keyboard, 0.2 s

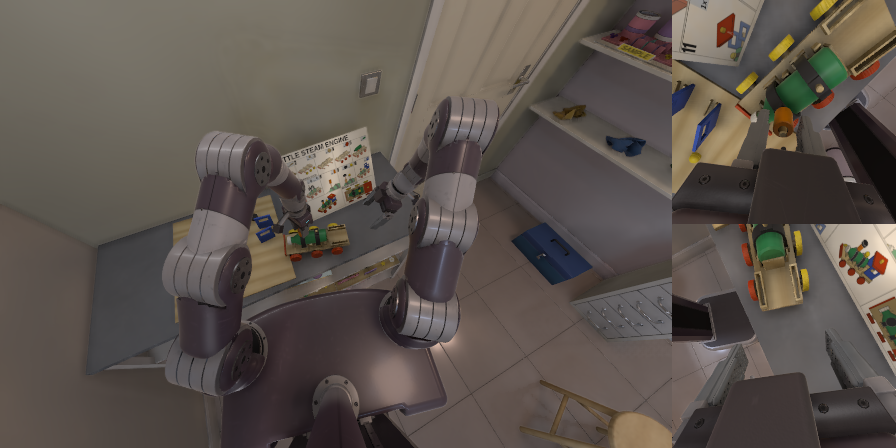R 125 669 448, -48 87 -8, -17 0 99, 94. L -127 703 403, -1 100 -1, 74 0 -67, 35. Base. Camera 837, 0 85 52, 100 0 0

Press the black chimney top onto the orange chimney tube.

L> a3 r32 w2
